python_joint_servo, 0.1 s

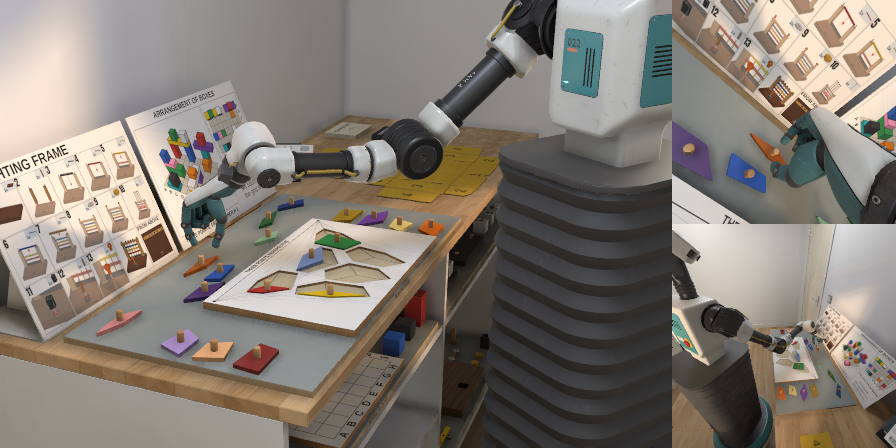R joints 37 15 57 -13 -67 44, 601 -439 935, 0 0 -100, 67 -74 0, 17, tips 15 25 124, 15 70 125, 7 43 74, -10 40 66, -21 39 60. Torso joints 452. Base. Camera 1246 1078 1567, -50 -80 -34, -85 53 0
arm.servo_j([0.651, 0.259, 1.000, -0.222, -1.173, 0.760])
arm.gripper.move(0.017)
arm.move_thumb(0.015, 0.025, 0.124)
arm.move_index(0.015, 0.070, 0.125)
arm.move_middle(0.007, 0.043, 0.074)
arm.move_ring(-0.010, 0.040, 0.066)
arm.move_little(-0.021, 0.039, 0.060)
torso.move(0.452)
base.move(0.000, 0.000, 0.000)

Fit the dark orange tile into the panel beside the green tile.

arm.servo_j([0.701, 0.257, 0.872, -0.284, -1.139, 0.863])
arm.move_index(0.015, 0.069, 0.125)
arm.move_ring(-0.010, 0.041, 0.066)
